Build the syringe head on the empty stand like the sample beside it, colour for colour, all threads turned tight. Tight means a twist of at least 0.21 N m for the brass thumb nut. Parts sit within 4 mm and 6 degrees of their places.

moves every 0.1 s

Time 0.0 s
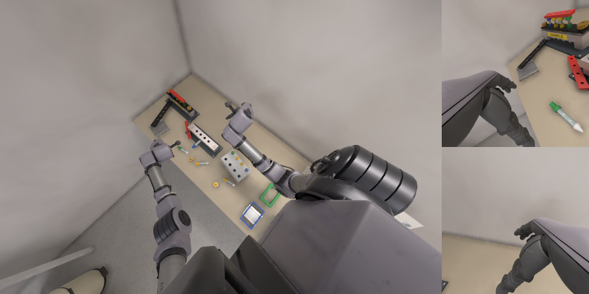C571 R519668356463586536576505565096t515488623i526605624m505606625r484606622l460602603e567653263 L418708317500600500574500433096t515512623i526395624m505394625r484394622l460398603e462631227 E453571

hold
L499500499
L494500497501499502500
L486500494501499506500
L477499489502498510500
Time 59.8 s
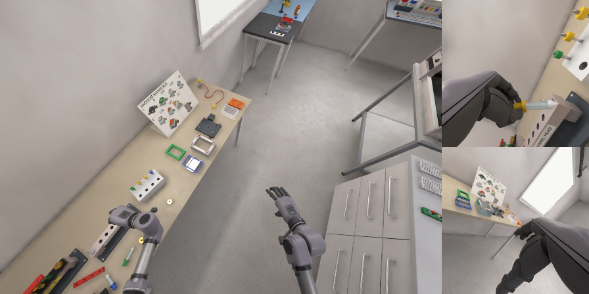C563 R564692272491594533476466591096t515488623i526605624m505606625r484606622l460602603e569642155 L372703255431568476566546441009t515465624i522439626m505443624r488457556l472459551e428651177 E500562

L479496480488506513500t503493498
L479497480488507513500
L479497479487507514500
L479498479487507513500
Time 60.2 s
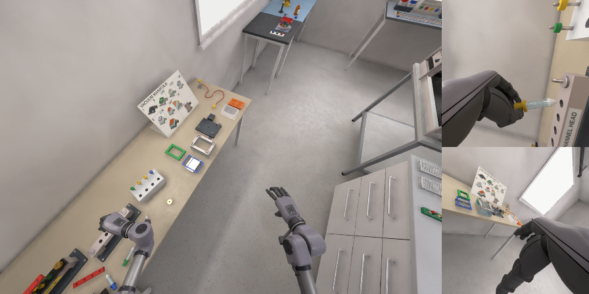C563 R564692272491594533476466591096t515488623i526605624m505606625r484606622l460602603e569642155 L363701246417548473551546427009t516465624i522439626m505443624r488457556l472459551e422648172 E500562

L479501480487507513500
L479504481488506513500
L481506482489506512500
L486506486492505509500
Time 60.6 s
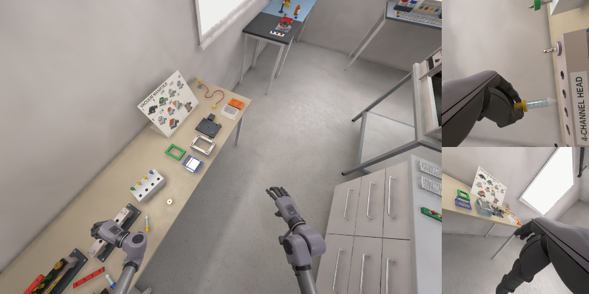C563 R564692272491594533476466591096t515488623i526605624m505606625r484606622l460602603e569642155 L354702239407528474536540416009t516465624i522439626m505443624r488457556l472459551e416645169 E500562

L490505490495503505500t501492498
L495503496497501502500t501491497i499510496
L499501499t501490497i499511496m500500501
hold
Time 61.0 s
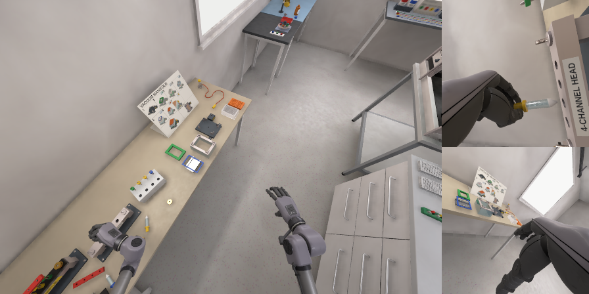C563 R564692272491594533476466591096t515488623i526605624m505606625r484606622l460602603e569642155 L352702237406524475533538414008t515465624i522440625m505443625r488457556l472459551e414644169 E500562

hold
L500496499500503501500t502489497
L500493499499507502500
L500494498498512503500
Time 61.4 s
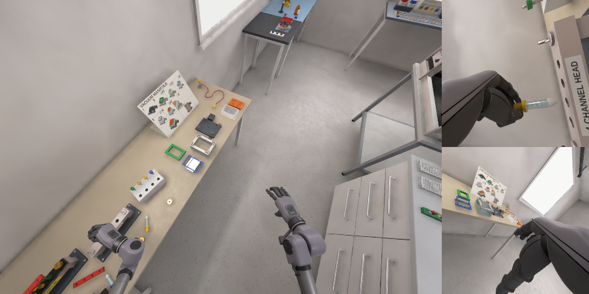C563 R564692272491594533476466591096t515488623i526605624m505606625r484606622l460602603e569642155 L352701237404522481526538411008t515465624i522440625m505444625r488457556l472459551e413643167 E500562

L500498498497515503500
L500504497498513503500
L500507498499510502500
L500506499i499511496m500501499
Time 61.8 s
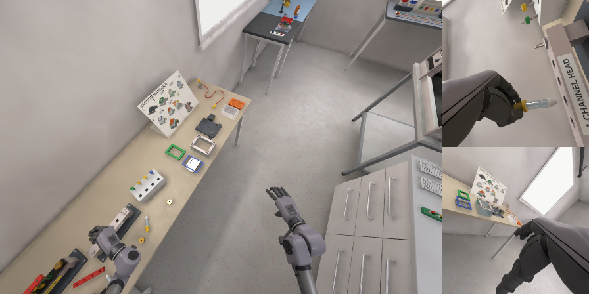C563 R564692272491594533476466591096t515488623i526605624m505606625r484606622l460602603e569642155 L353702237402518497509536407008t515465624i522440625m505444625r488457556l472459551e409640164 E500562

L500502499499502500500
L500500500t502488496
Li499512496
hold
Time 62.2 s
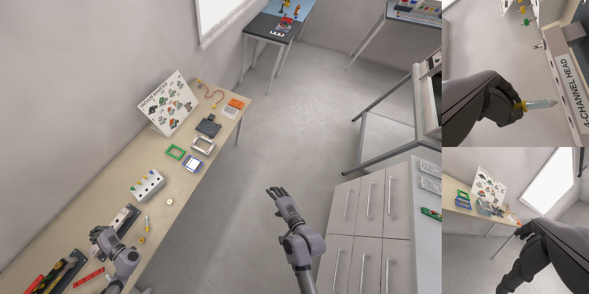C563 R564692272491594533476466591096t515488623i526605624m505606625r484606622l460602603e569642155 L352702237402518498509535407008t515465624i522440625m505444625r488457556l472459551e409639163 E500562

hold
L500501500500500499500
L500503501500500498500
L500505501
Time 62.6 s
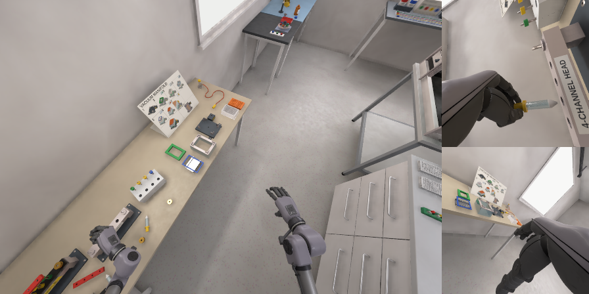C563 R564692272491594533476466591096t515488623i526605624m505606625r484606622l460602603e569642155 L352703237402520498509535407008t515465624i522440625m505444625r488457556l472459551e409639163 E500562

L500508501500500499500
L500512500
L500514500
L500516500
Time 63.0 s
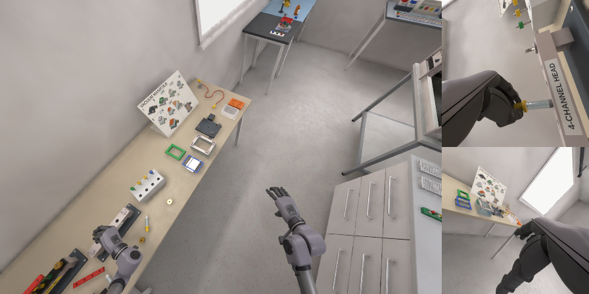C563 R564692272491594533476466591096t515488623i526605624m505606625r484606622l460602603e569642155 L352708237402520498509535407008t515465624i522440625m505443625r488457556l472459551e411641166 E500562

L500519500
L500521500
L500522500
L500520500
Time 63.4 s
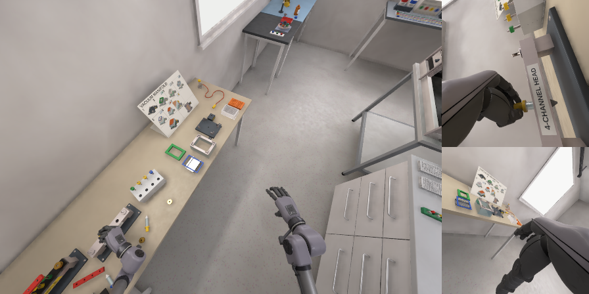C563 R564692272491594533476466591096t515488623i526605624m505606625r484606622l460602603e569642155 L352717237402520498509535407008t515464624i522440625m505444625r488457556l472459551e413646173 E500562

L500515500
L500508500
L500504500
hold
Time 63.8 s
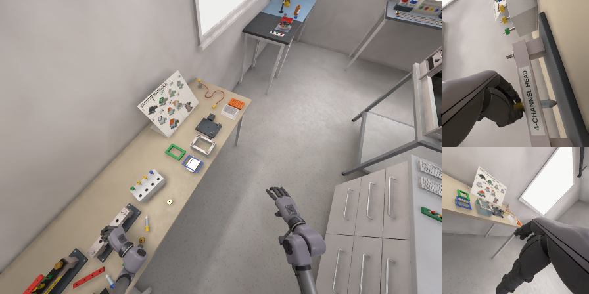C563 R564692272491594533476466591096t515488623i526605624m505606625r484606622l460602603e569642155 L352720237402520498509535407008t515464624i522440625m505443625r488457556l472459551e415648178 E500562

hold
Lt504488496
Lt503491497i499509497
Lt501497499i500503499m500501500
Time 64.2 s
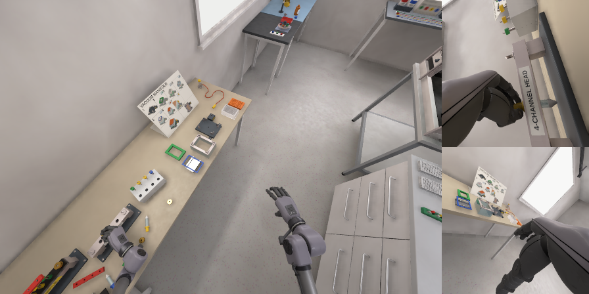C563 R564692272491594533476466591096t515488623i526605624m505606625r484606622l460602603e569642155 L352720237402520498510535407008t515465624i522440625m505443625r488457556l472459551e415648178 E500562

Lt499500500i500499500m500499500
Lt499500500
Lt500501500m500498500
Li500499500m500498500
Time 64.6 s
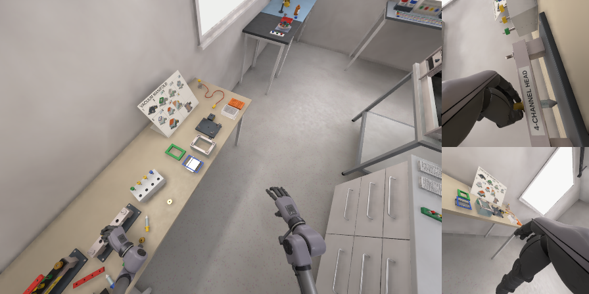C563 R564692272491594533476466591096t515488623i526605624m505606625r484606622l460602603e569642155 L353720237402520498510535407011t514466624i522438626m505442625r488457556l472459551e415648178 E500562

Lt500503500i500497500m500496500
Lt500506500i501494499m500491500r500501503l500501502
Lm500490500r500502506l500501504
Li500498500m500491501r500503507l500501504
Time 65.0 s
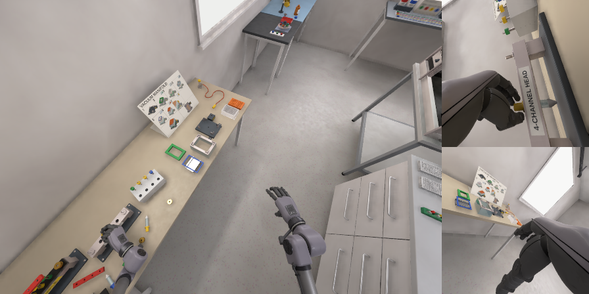C563 R564692272491594533476466591096t515488623i526605624m505606625r484606622l460602603e569642155 L353720237402520498510535407024t514472624i522432625m505433625r488459560l472460553e415648178 E500562

Lm500498501r500501506l500501505
Lm500502500r500500504l500501504
Li500501500m500503500l500501504
Lr500500502l500501502
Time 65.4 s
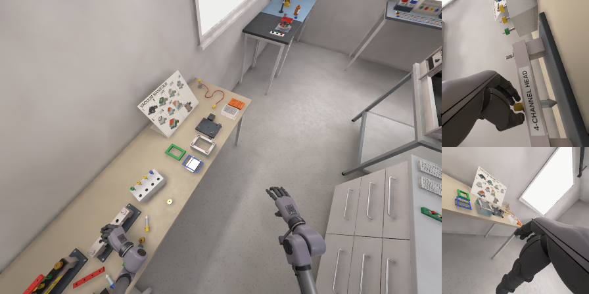C563 R564692272491594533476466591096t515488623i526605624m505606625r484606622l460602603e569642155 L353720237402520498510535407024t514472624i522433625m505434625r489460565l473462559e415648178 E500562

hold
L500499500l500501501
L500497500
L500493500
L501487500501499498500
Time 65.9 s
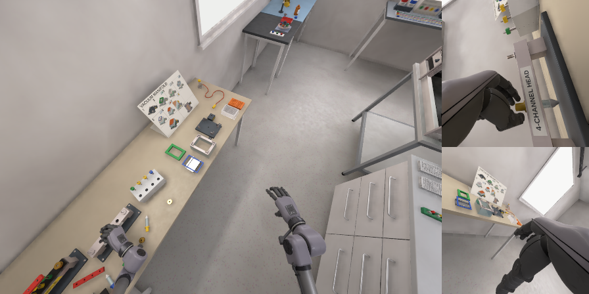C563 R564692272491594533476466591096t515488623i526605624m505606625r484606622l460602603e569642155 L353719237402520498510535407024t514472624i522433625m505434625r489460566l473463560e414647176 E500562

L502482499502498496500t501502500i500498500m500498500
L504481499504497493500t501503500m500497500
L506484500506496490500i500498500
L508488500508494487500m500499500
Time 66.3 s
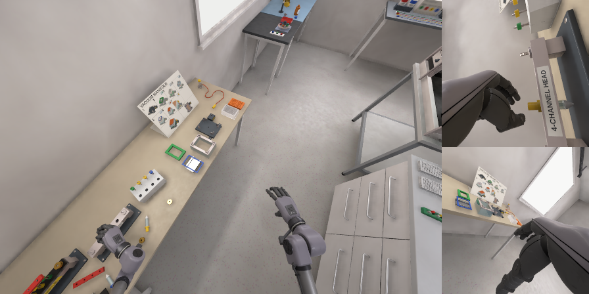C563 R564692272491594533476466591096t515488623i526605624m505606625r484606622l460602603e569642155 L354712237405530495517539409029t515475624i522432625m505431625r489460566l473463560e413643167 E500562

L509491500509493485500
L509493500509493484500
L509493500509493484500
L509492499509493484500
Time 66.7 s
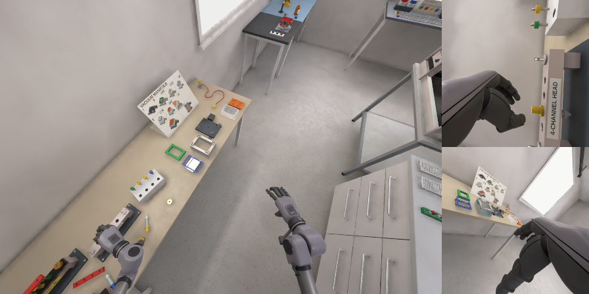C563 R564692272491594533476466591096t515488623i526605624m505606625r484606622l460602603e569642155 L358710237415552491536544417029t515475624i522431625m505431625r489460566l473463560e413640161 E500562

L509493499509493484500
L508493499509493484500
L508493499508493485500
L508493499508493486500
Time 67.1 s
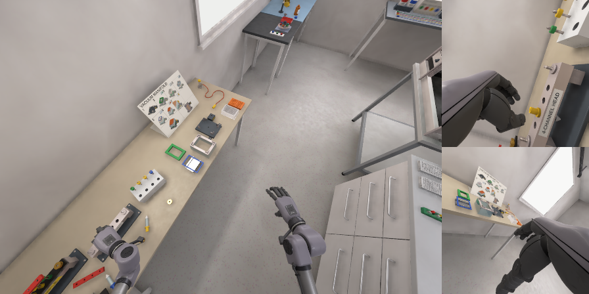C563 R564692272491594533476466591096t515488623i526605624m505606625r484606622l460602603e569642155 L363707236431572491554543428029t515475624i522431625m505431625r489460566l473463560e412636156 E500562

L507494499507493487500
L505496499506495490500
L503497500504497494500
L501499500
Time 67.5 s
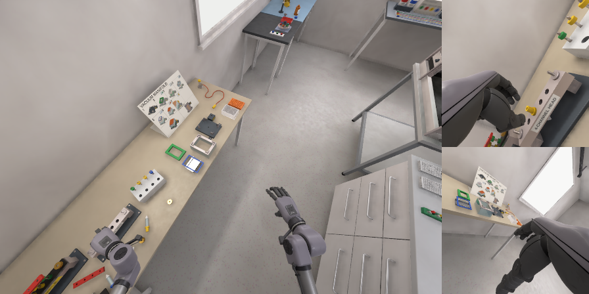C563 R564692272491594533476466591096t515488623i526605624m505606625r484606622l460602603e569642155 L365706236443582493565540435029t515475624i522431625m505431625r489460566l473463560e411634153 E500562

hold
L500500500500500500500
L500500500
B500500501
B497503510
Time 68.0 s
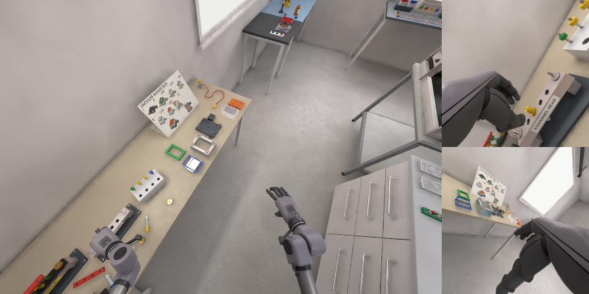C563 R564692272491594533476466591096t515488623i526605624m505606625r484606622l460602603e569642155 L365706236443582493566540436029t515475624i522431625m505431625r489460566l473463560e411634153 E500562

B490508527
B483513545
B478516558
B476518563
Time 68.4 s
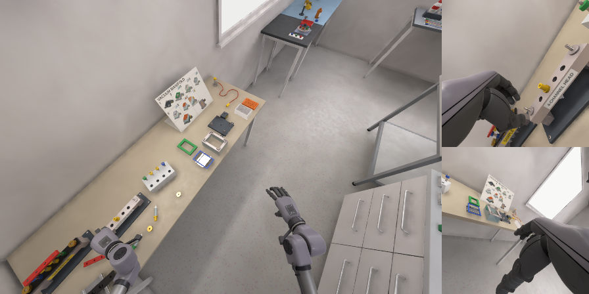C562 R560690275491594533474466590096t515488623i526605624m505606625r484606622l460602603e567640158 L362704235443582492567540437029t515475624i522431625m505431625r489460566l473463560e409632153 E500562

B477517560
B481514550
B488509534
B495504515
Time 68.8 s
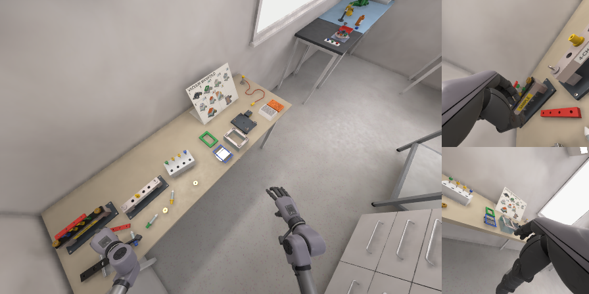C562 R560688274491594533475466591096t515488623i526605624m505606625r484606622l460602603e567638157 L362702236443582493566540436029t515475624i522431625m505431625r489460566l473463560e409630154 E500562

hold
hold
hold
hold
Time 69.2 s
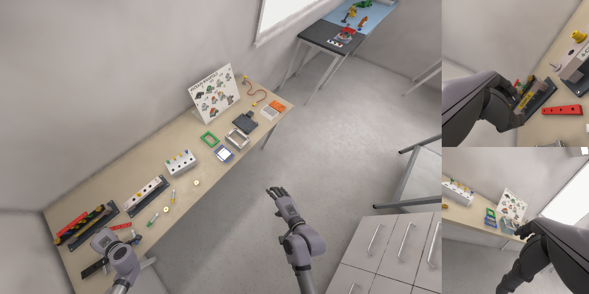C562 R563689275491594533476466591096t515488623i526605624m505606625r484606622l460602603e568639158 L364703239443582493566540436029t515475624i522431625m505431625r489460566l473463560e410631156 E500562

hold
L503502501501499498500
L506504502503498495500
L512508504506496491500
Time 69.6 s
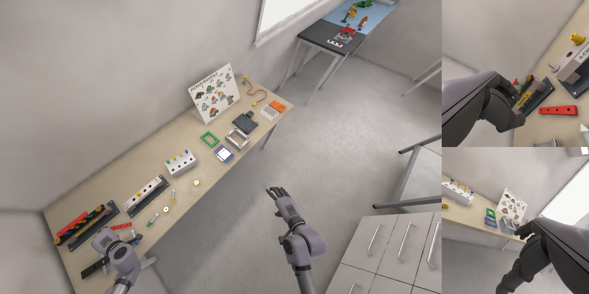C562 R563689275491594533476466591096t515488623i526605624m505606625r484606622l460602603e568639158 L366704239447585494569539438029t515475624i522431625m505431625r489460566l473463560e410631156 E500562

L516511506508495487500
L519513507509494484500
L519513507509494484500
L519513506509494484500
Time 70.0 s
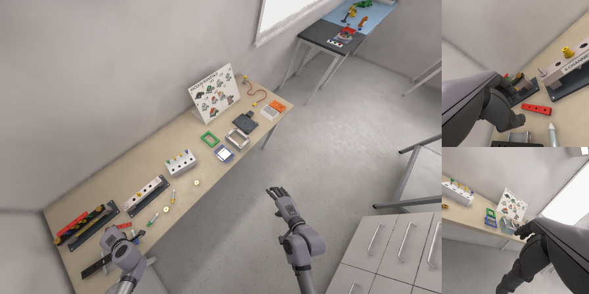C562 R563689275491594533476466591096t515488623i526605624m505606625r484606622l460602603e568639158 L374710243467594502581529449029t515475624i522431625m505431625r489460566l473463560e414633157 E500562

L520514506509494484500
L520514506510494484500
L520515507510494484500
L519515506510494484500
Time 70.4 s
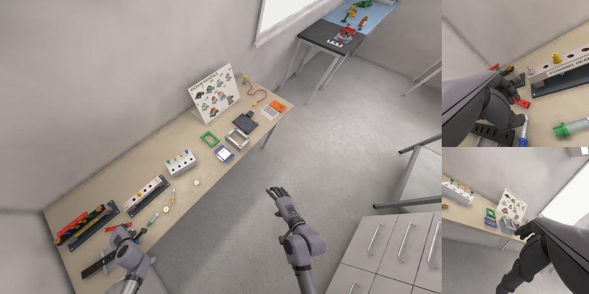C562 R563689275491594533476466591096t515488623i526605624m505606625r484606622l460602603e568639158 L384716246489598514590516460029t515475624i522431625m505431625r489460566l473463560e418635157 E500562

L519515507510493484500
L519514506509494484500
L518513506508495485500
L513510503506496489500
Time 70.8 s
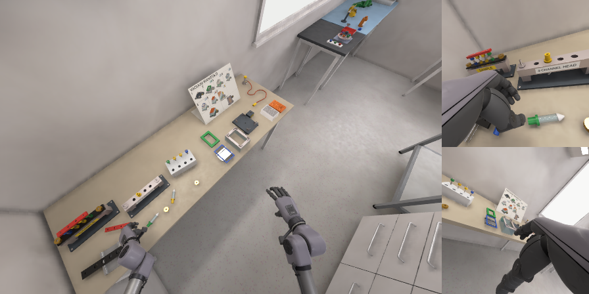C562 R563689275491594533476466591096t515488623i526605624m505606625r484606622l460602603e568639158 L392722249508596526595500469029t515475624i522431625m505431625r489460566l473463560e421636158 E500562

L509507502504497493500
L504503501502498496500
hold
hold
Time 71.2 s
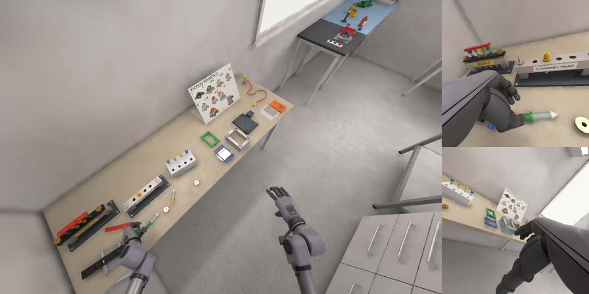C562 R563689275491594533476466591096t515488623i526605624m505606625r484606622l460602603e568639158 L393723249512595529596496471029t515475624i522431625m505431625r489460566l473463560e422637158 E500562

L500500500
L501501500
L501505500
L502511501t500499500i500501500m500502500
L502519502t500496500i500502500r500500499l500500499
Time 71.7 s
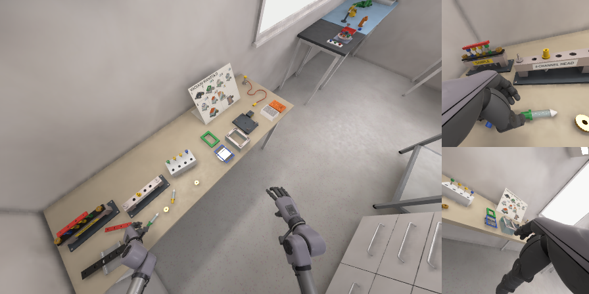C562 R563689275491594533476466591096t515488623i526605624m505606625r484606622l460602603e568639158 L394726249512595529596496471028t515475624i522432625m505432625r489460566l473463560e423638159 E500562

L502524502t500499500i500501500m500501500r500501500l500500499
L503524501r500501500l500499500
L503520501r500500501l500500501
L501514502r500499500
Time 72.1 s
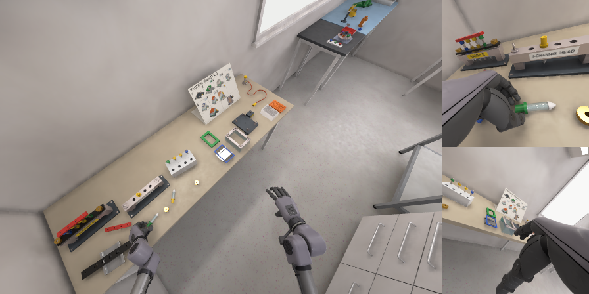C562 R563689275491594533476466591096t515488623i526605624m505606625r484606622l460602603e568639158 L395735250512595529596496471026t515474624i522432625m505433625r489460566l473462560e426642164 E500562

L500508501
hold
hold
Lt500499500i500502500m500501501
Lt500496500i500505500m500504501
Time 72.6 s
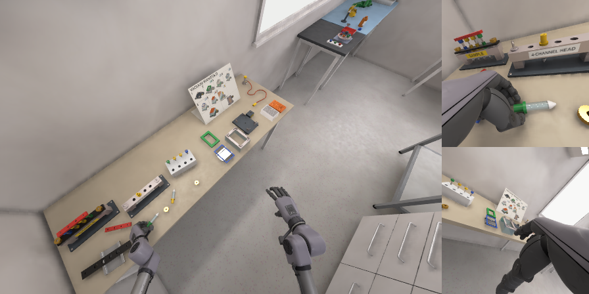C562 R563689275491594533476466591096t515488623i526605624m505606625r484606622l460602603e568639158 L395736250512595529596497471025t515473624i522433625m505434625r489460566l473463560e426642165 E500562

hold
Lt500496500i500505500m500505500
Lt500496500i500505500m500505500
Li500505500m500505500
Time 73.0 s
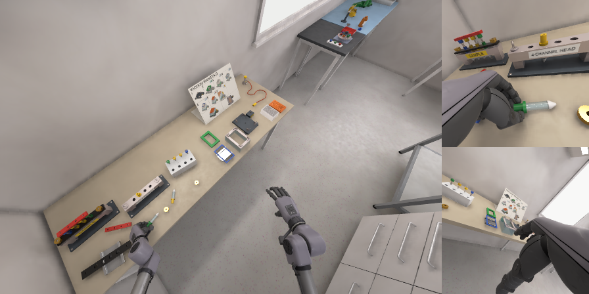C562 R563689275491594533476466591096t515488623i526605624m505606625r484606622l460602603e568639158 L395736250512595529596497471014t515469624i522440626m505439625r489460566l473463560e426642165 E500562

Lt500496500i499505500m500505500
Lt500499500i500501500m500501500
Lt500493498i500503499m500501499r500500499l500500499
Lt501488496i500505498m500503498r500500497l500500497
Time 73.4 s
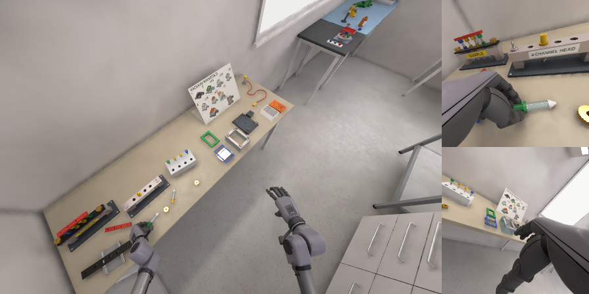C562 R563689275491594533476466591096t515488623i526605624m505606625r484606622l460602603e568639158 L395736250512595529596497471012t515468624i521441626m505440625r489460566l473463559e426642165 E500562

Lt501485495i499507497m500506497
L500498500t501487496r500500497l500500497
L500494500t501490497i499508497m500505498r500500497l500500498
L500484500t502492498m500502500l500500498
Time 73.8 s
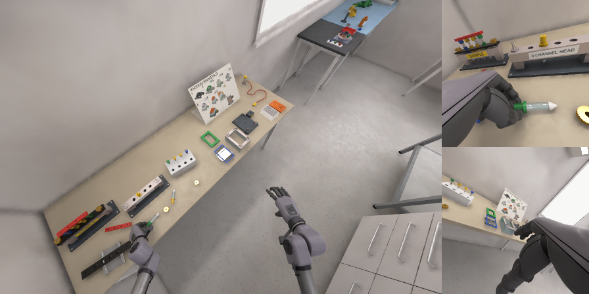C562 R563689275491594533476466591096t515488623i526605624m505606625r484606622l460602603e568639158 L395735250512595529596496471009t515466624i522441625m505443624r489460561l473463556e426642165 E500562

L500476500r500500497l500500498
L500476500i499507498m500501500l500500498
L500480500r500499497l500499498
L500489500
